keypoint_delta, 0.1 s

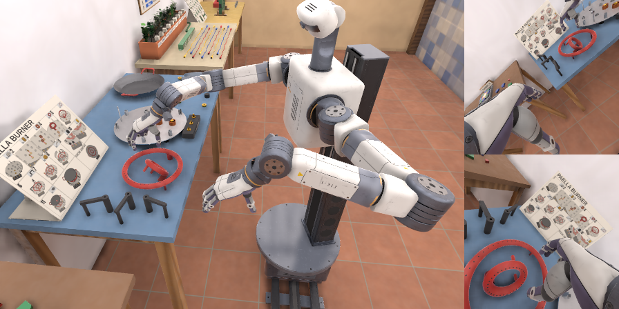R -333 683 910, -5 100 -1, -96 -5 -26, 75, tips 15 3 124, 24 91 126, 6 94 125, -10 40 66, -21 39 60. L -7 597 526, 0 100 0, 98 0 -20, 96, tips 15 12 123, 21 -106 124, 4 -106 125, -13 -107 122, -28 -104 102. Base. Camera 819, 0 63 78, 100 1 0

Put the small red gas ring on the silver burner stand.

R515504502456503489503492492t500513500i500488500m500488500r500500500l500500500 L500500500 B500500500
